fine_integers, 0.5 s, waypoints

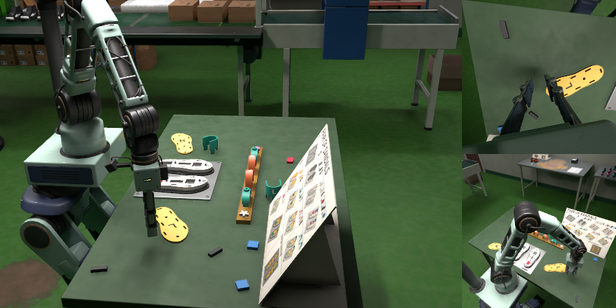R 317 -304 896, -1 0 -100, -36 93 0, 31. Base. Camera 677 -1363 1616, -13 89 -43, 99 13 -3
31665,-30370,89617,5685,-30793,25,3083,0,0,0

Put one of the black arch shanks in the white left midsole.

46198,-30754,87232,13024,-28583,-10,3083,-2,13,0
